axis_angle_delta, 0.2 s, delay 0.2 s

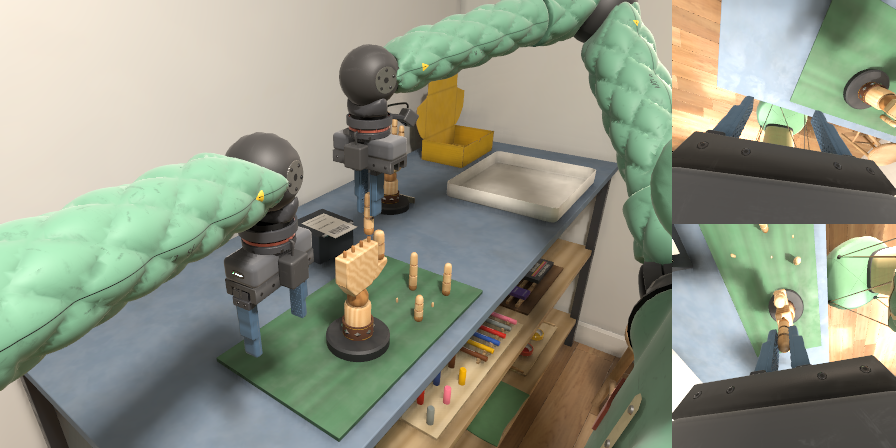R 549 -164 266, 0 0 -100, -99 10 0, 15. L 534 103 206, 0 0 -100, 0 -100 0, 81. Camera 180 493 603, 50 -75 -44, -84 -54 -3

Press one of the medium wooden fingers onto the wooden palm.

right position: 0.0 0.0 -0.2; rotation: 0.68 -0.64 0.36 0.1; gripper: 0.0
left position: 0.0 0.0 0.0
